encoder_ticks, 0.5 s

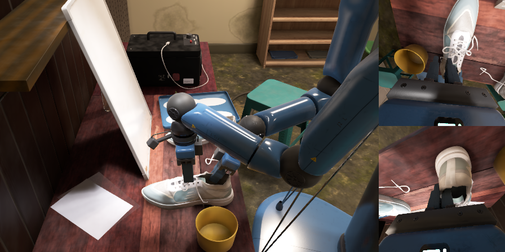R joints -44 -7 97 -15 -70 40, 394 15 57, 42 6 -91, -12 99 1, 8. L joints -17 11 94 -2 -112 -148, 459 106 136, -11 6 -99, 25 -96 -9, 19. Torso joints 497. Base. Camera 293 772 825, 19 -78 -60, -97 -25 1
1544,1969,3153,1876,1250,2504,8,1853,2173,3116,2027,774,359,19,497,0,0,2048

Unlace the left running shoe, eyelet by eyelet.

1546,1968,3147,1876,1255,2504,0,1740,2220,3016,2025,774,458,19,496,0,0,2048
